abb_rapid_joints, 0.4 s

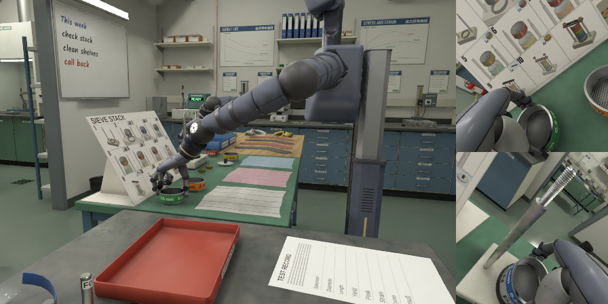R joints 67 20 -76 80 -145 72 -117, 651 -54 921, 1 0 -100, 100 -1 1, 78, tips 15 0 124, 24 93 126, 6 94 126, -10 43 56, -22 42 51. L joints 54 77 -81 96 55 -31 38, 518 448 854, 0 0 -100, -100 0 0, 73, tips 15 -3 125, 24 -91 126, 6 -92 125, -10 -40 65, -22 -39 59. Torso joints 737. Base. Camera 117 1311 1150, 25 -95 -18, -97 -25 1
T_ROB_R: MoveAbsJ [66.6,20.0,-76.4,80.3,-145.0,72.1,-117.1], vmax, fine, tool0;
T_ROB_R: g_MoveTo 78.0;
T_ROB_R: Set_thumb [14.9,0.5,124.3];
T_ROB_R: Set_index [24.0,93.0,125.8];
T_ROB_R: Set_middle [5.6,93.9,125.6];
T_ROB_R: Set_ring [-10.3,42.9,55.6];
T_ROB_R: Set_little [-22.0,41.7,50.6];
T_ROB_L: MoveAbsJ [53.6,77.3,-81.2,96.1,54.5,-31.2,37.6], vmax, fine, tool0;
T_ROB_L: g_MoveTo 73.5;
T_ROB_L: Set_thumb [15.3,-3.1,125.0];
T_ROB_L: Set_index [23.5,-91.4,125.7];
T_ROB_L: Set_middle [6.0,-91.8,125.5];
T_ROB_L: Set_ring [-9.8,-40.4,65.5];
T_ROB_L: Set_little [-21.5,-39.0,59.2];
Set_torso [737.5];
Set_base [0.0,0.0,0.0];

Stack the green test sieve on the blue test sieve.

T_ROB_R: g_MoveTo 95.5;
T_ROB_R: Set_thumb [14.9,-9.5,123.4];
T_ROB_R: Set_index [24.1,102.7,125.0];
T_ROB_R: Set_middle [6.6,102.9,125.8];
T_ROB_R: Set_ring [-10.3,40.5,63.4];
T_ROB_R: Set_little [-21.2,39.8,55.8];
T_ROB_L: g_MoveTo 55.5;
T_ROB_L: Set_thumb [17.2,-39.6,119.4];
T_ROB_L: Set_index [22.7,-72.8,124.9];
T_ROB_L: Set_middle [6.0,-73.5,122.5];
T_ROB_L: Set_ring [-9.8,-40.3,60.3];
T_ROB_L: Set_little [-20.5,-40.0,55.2];
